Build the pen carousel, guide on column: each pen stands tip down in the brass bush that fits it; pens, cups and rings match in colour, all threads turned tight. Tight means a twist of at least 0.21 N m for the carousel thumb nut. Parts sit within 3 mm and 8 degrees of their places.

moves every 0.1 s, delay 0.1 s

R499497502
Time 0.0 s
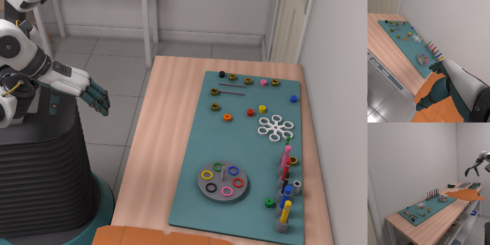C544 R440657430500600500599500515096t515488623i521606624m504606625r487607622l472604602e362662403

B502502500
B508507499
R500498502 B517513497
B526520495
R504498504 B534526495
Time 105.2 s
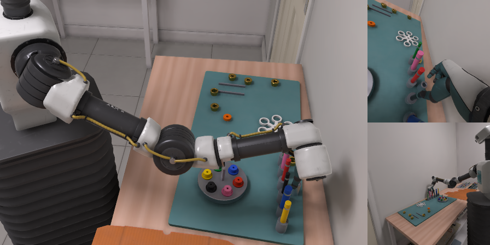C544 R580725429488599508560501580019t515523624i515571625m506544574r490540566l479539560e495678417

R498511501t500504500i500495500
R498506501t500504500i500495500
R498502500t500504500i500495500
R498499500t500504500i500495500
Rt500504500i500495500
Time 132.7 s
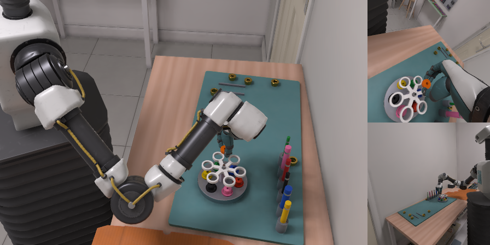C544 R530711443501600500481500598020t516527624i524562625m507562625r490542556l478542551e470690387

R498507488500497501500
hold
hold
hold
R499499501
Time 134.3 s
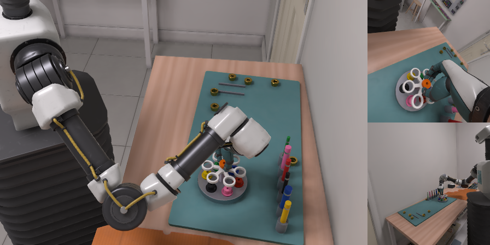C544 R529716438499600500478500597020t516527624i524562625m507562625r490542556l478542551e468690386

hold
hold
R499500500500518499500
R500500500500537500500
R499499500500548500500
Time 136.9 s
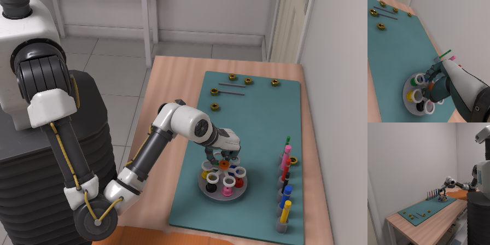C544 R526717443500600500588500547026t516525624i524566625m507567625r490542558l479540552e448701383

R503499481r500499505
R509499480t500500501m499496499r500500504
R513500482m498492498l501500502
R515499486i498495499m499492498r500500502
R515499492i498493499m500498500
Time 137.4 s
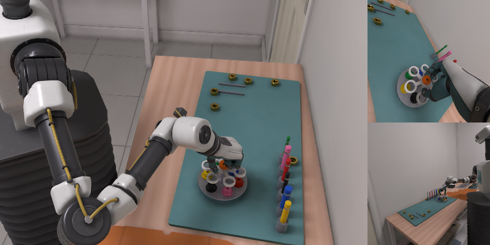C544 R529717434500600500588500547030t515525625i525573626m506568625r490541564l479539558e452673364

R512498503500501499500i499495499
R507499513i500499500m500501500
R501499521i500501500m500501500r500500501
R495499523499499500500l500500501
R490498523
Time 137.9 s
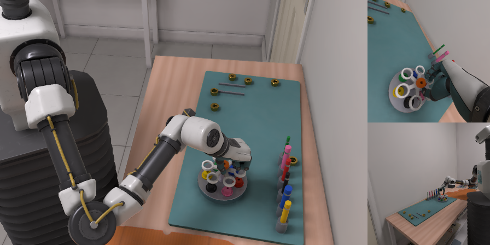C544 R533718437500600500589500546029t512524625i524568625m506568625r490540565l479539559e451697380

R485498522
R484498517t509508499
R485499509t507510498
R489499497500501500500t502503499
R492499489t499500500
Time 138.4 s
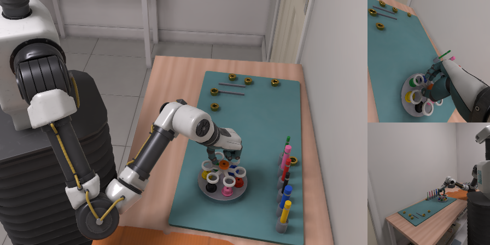C544 R527717444500600500588500547026t517527624i524568625m506568625r490540566l479539560e448705388

R498499483t498498501
R503499481
R509499480
R512500481m499493498
R515500485m499493498
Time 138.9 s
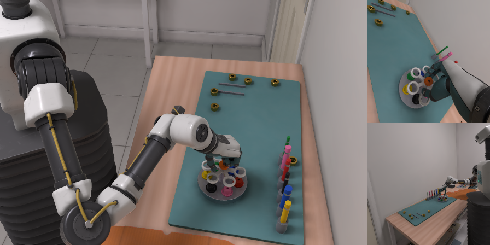C544 R528717436501600500588499547032t515525625i525574626m506571626r490540566l479539560e451676365

R515499493i499493500m500498500
R512499503i499495500
R507498513i500499500m500501501
R501499520i500501500m500501500
R495498524
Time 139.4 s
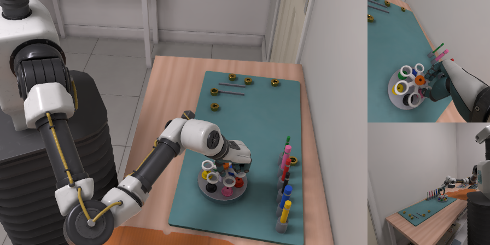C544 R533717436500600500589500546028t515525625i524567626m506568626r490540566l479539560e452692376

R490498523
R485498522t506504500
R484498517t509509499
R485499509t507510499
R489500497t501503500
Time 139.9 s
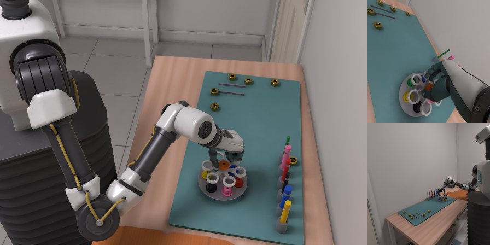C544 R528717444501600500589499547028t516525624i524568626m506568625r490540566l479539560e449706390

R492499489t499499500
R498499483t498498500
R503499481
R509499480
R512499481m499492498
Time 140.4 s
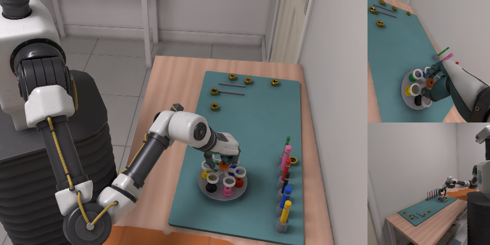C544 R527717438501600500588499547032t515525624i524570626m507575627r490540566l479539560e449683368

R515499485m499492498
R515499493i499493498m500498499
R512499504i499495499m500501500
R507499513i500499500
R501499520
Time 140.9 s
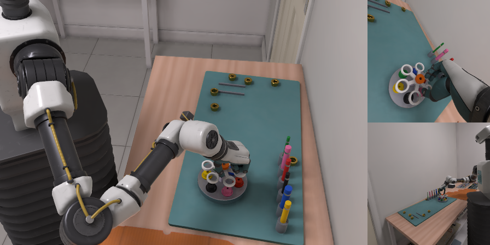C544 R533717434500600500589500546027t515525624i523567625m506568625r490540566l479539560e451686371

R495499523i500501500
R490498523
R485498522t506504500
R484498517t509509500
R485499509t507510499
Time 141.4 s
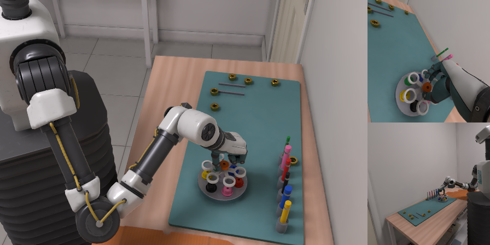C544 R529717443500600500588499547029t515524625i524568625m506568625r490540566l479539560e450706390

R489499497t501503499
R492499489t499499500
R498499483
R503499481
R509499479t499499500
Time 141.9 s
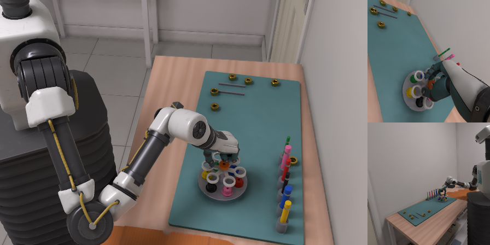C544 R526717440501600500588499547030t516526624i524568625m507574626r490540566l479539560e448690373

R512500481m500492499
R515499486
R515499493i499492499m500498500
R512499503m500501500
R507499513i500499500
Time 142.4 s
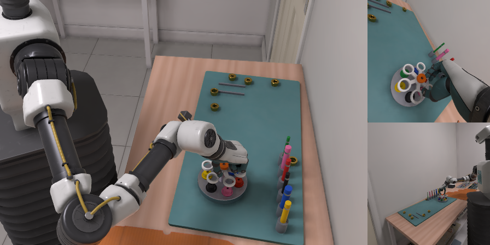C544 R533717432500600500589500546027t515525624i524567625m506567625r490540566l479539560e452680367

R501499521i500501500
R495498524
R490498523
R486498520t506504500
R490498505t509509500
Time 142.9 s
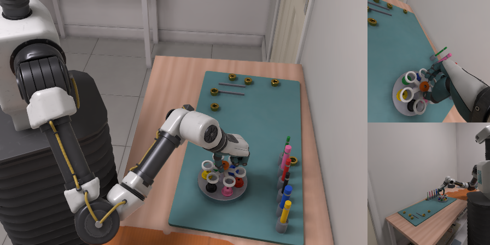C544 R531717440500600500588500547036t509517625i524568625m507568625r490540566l479539560e451703387

R497499490t507510499
R500499486t501504500
R500499492
Rt496501500
hold
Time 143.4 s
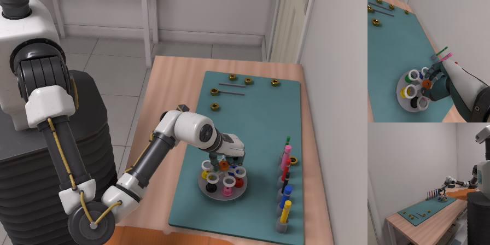C544 R529717438500600500589500546027t517526625i524568625m507568625r490540566l479539560e450694377

Rt498501499
R500499502
R501499500
R508499495t499501500
R513499492
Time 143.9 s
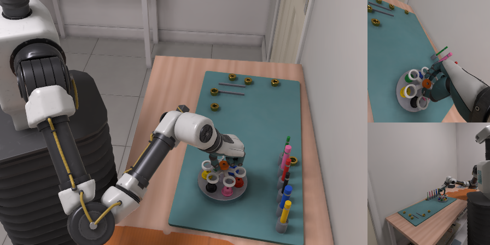C544 R530718437500600500589500546028t515525624i524568625m507568625r490540566l479539560e450693376

R510498501t499501500
R500499514500499500500
R490498522
R485498523t505503500
R483498518t509507500
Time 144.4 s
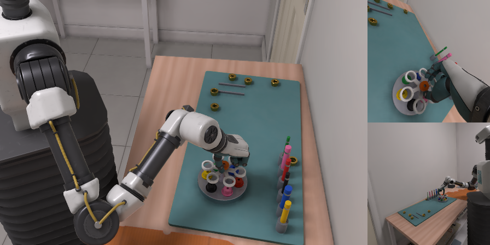C544 R531717440500600500588500547034t508519624i524568625m507568625r490540566l479539560e450702386

R485499510t508509499
R489499498t502503500
R492499490t499500500
R498499484t498498500
R502499482500499500500
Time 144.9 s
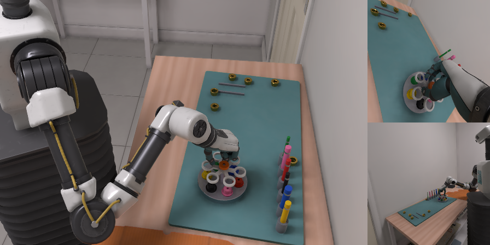C544 R526717441500600500588500547027t516526624i524568625m507570626r490540566l479539560e448696378

R507499481m499496499
R509500483m498492498
R512500485m499491497e521415474
R514500488i498492499e528410486
R513499497i498491499m501500500
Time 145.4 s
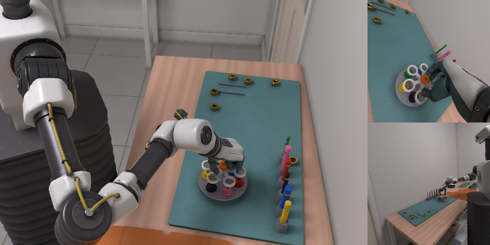C544 R530717433501600500588500548029t515525624i525572626m506567624r490540566l479539560e456656360

R510498507i499497499m500502501
R505498516i500501500
R499499521500499500500
R493499524
R488499523t501501500
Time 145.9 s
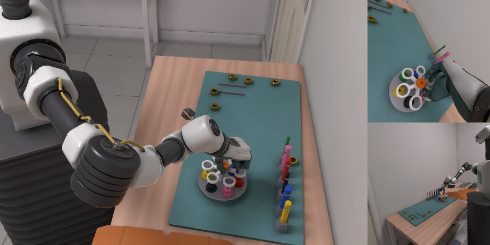C544 R533717438501600499587500549031t509521624i523568625m506568625r490540566l479539560e471629368

R483498521t507504500
R483498515501500500500t510509500
R486498505t505507499
R490499495t500502500
R494499487t498500500
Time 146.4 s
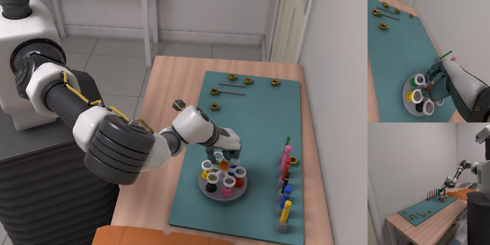C544 R526717444500600500587500549026t517526624i523568625m506568625r490540566l479539560e471630368

R500499481t498499500
R505498480t499499500
R510499479499500500500
R513500482m499492498e470575497
R515500487i499494499m500493498e478575509
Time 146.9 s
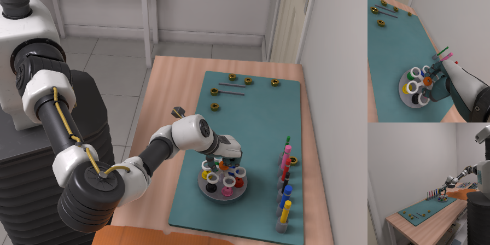C544 R529717434500600501587499549031t515525624i525574626m506569625r490540566l479539560e456657360

R514500495i499492499m500498500e486572520
R510499505m500501500
R506499514499499500500i499500500
R499499521i500501500m500501500
R494499523
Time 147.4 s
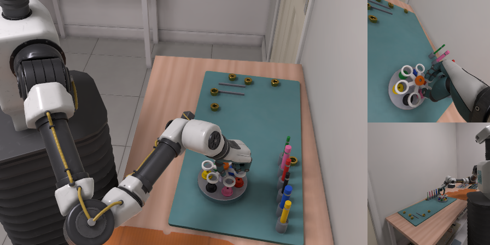C544 R533717436500600500587500550028t514525624i523567625m506568625r490540566l479539560e452691375

R488498522
R484498521t506504500
R483498516t509508500
R485499507500500500500t506509499
R489500495t501502500
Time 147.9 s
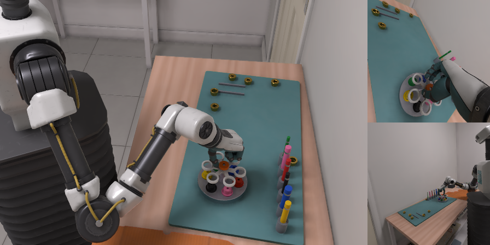C544 R527717444500600500586500550027t517526624i524568625m506568625r490540566l479539560e449704387

R493500488500499500500t499499500
R499499484t498498500
R504498483
R509499481
R512500483500500501500m499491498
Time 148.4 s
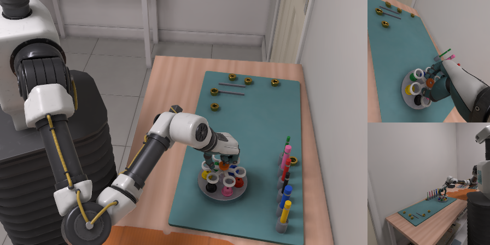C544 R526717438501600500586500552032t515525624i524569625m507576627r490540566l479539560e451677365

R515500485m500490498
R516500491i498492499m500495499
R513499500500501499500i498492499m500501500
R508499512500500499500i499498500
R501498519i500501500
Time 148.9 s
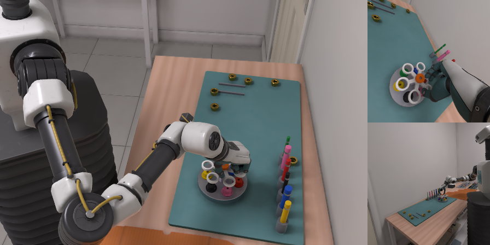C544 R533718433500600500586500551027t515525624i523567625m506567625r490540566l479539560e452682369

R495498523500499500500
R490498522
R485498521t504503500
R483498517t507507500
R484499510t507510499
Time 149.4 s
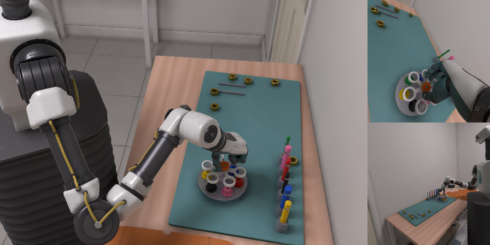C544 R529717442500600500585500552032t513521625i523568625m506568625r490540566l479539560e450702385

R488500499t502504500
R492499491t499500500
R497499485500499500500
R502499483
R507499482
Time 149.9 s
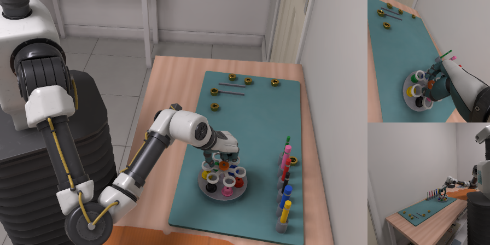C544 R526717439501600500585499553031t515526624i523568625m507575626r490540566l479539560e449684369

R510500484m499492498
R508500490499500501500m499490498
R504500495i499493499m500492498
Ri498491499m500498500
Ri498490499m500501501
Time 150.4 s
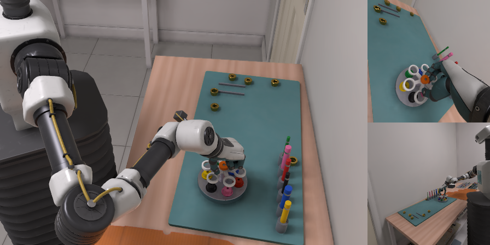C544 R529717435500600500585500553030t515526624i525575626m506566624r490540566l479539560e454662361

Ri498488498m500502501
Ri498487498m500502500
R501500498500502500500i498486497e497509502
R506500495500508500500i498485497e490540511
R510501492500514500500i498485497e488562521
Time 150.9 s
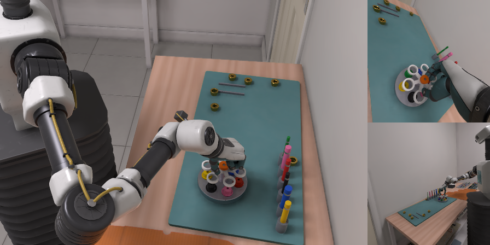C544 R530717434500600500586500550029t515526624i524571626m506568625r490540566l479539560e453667362

R510500497500517500500i499487497e490578535
R507499505499516500500
R503499515499513500500i501506501
R500499521499508500500i501509502
R495499524i501508502
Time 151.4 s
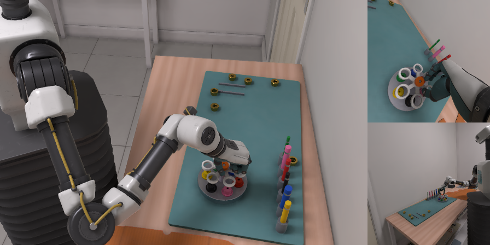C544 R533718436500600500596500529027t512524624i523564624m506568625r490540566l479539560e450702386

R491498525500501500500
R487498522t508505500
R487498517t510508500i500501500
R488499506t505506499
R490499495t500501500
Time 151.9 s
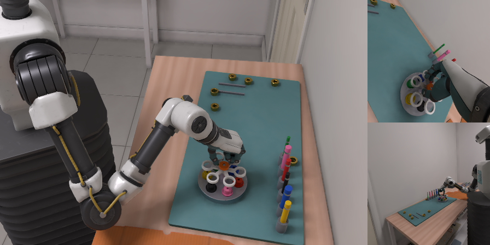C544 R528718444500600500596500529027t517526624i524568625m506568625r490540566l479539560e448714403

R493499486t498499500
R497499480
R502499478
R506499478m499494499
R509499482m499493499
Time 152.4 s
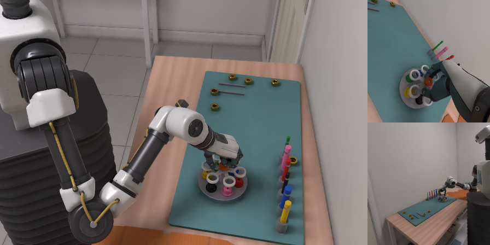C544 R528718435500600500596500529031t515525624i525574626m506570625r490540566l479539560e447696377

R511499488i498493499m500498500
R512499498500498500500i499493499
R512498508500494500500i500498500
R507499517500490500500i500501500m500501500
R501499523500487500500
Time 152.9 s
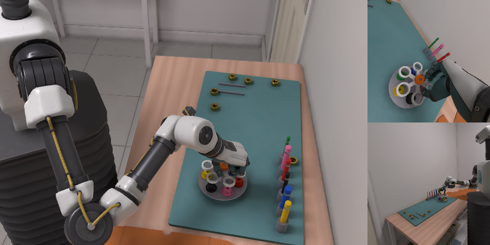C544 R533718434500600500594500535027t515525624i524567625m506568625r490540566l479539560e450695378

R493499525500485499500
R486498524500484499500
R487498513500485499500t507505500
R494499497500488500500t509509500
R500499487500492500500t505507499
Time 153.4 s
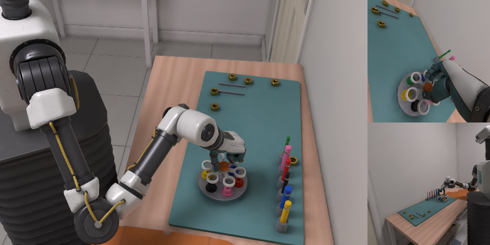C544 R529718441501600499583500555031t514522625i523568625m506568625r490540566l479539560e451696379

R501499490501496501500t502506499
hold
Rt499502500
Rt498502500
Rt497501500
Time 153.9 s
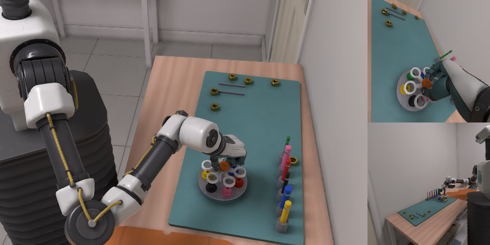C544 R529718438500600500580500559026t518527624i523568625m506568625r490540566l479539560e451685370

hold
R500497500500495500500t497494499i500506500m500506500
R500492500500486500500t497493499
R499490500500478500500t498493500
R499493501500475500500t500497500
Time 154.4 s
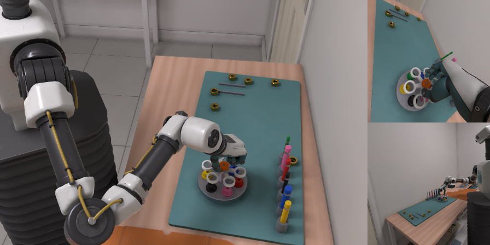C544 R529716438500600500570500571039t514520624i523574625m506574625r490540566l479539560e454673365

R499497501500478500500
Rt501500500
hold
hold
R500498502500500500500
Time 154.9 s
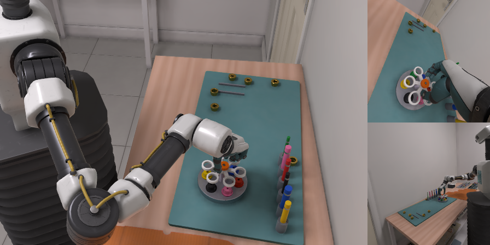C544 R529715437500600500555500583040t515519624i523574625m506574625r490540566l479539560e456669364

hold
Rt500499501i500501501
Rt500494502i499508502m499492497
Rt500483501i496519501m499475479
Rt500475499i494523499m500473463
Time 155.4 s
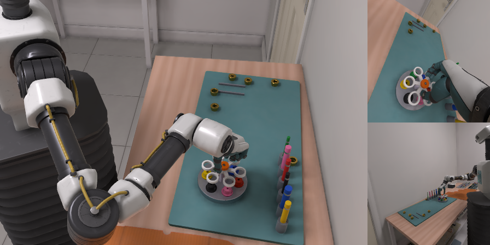C544 R529715438500600500555500583044t515515626i523580627m506568623r490540566l479539560e456670365

Rt500476497i494522496m501482459
Ri495512497m501494476
Rm500499488
Ri499501500m500499494
hold
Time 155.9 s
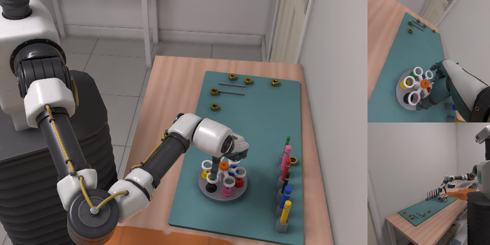C544 R529715438500600500555500583071t515488623i515605624m506544577r490540566l479539560e456670365

hold
R500504501t500512502i500494502
R500508501t500517502i500489502
R500507502t500515501i500488501
R500502502t500511500i500489500
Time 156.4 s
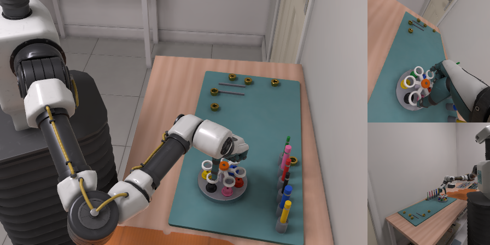C544 R529718438500600500555500583050t515503625i515594626m506543574r490540566l479539560e455675366

Rt500511499i500491499
Rt500513500i500489500
Rt500513500i500489500
Rt500510500i500488500
Rt500508500i500488500
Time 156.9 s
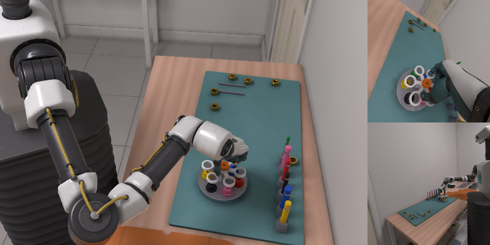C544 R529718438500600500555500583026t515520625i515579626m506543574r490540566l479539560e455675367

Rt500508500i500488500
Rt500509500i500488500
Rt500507500i500491500
Rt501508497i501491497m500501499r500500499l500500499
Rt503521492i504478491m500500497r500500497l501500497
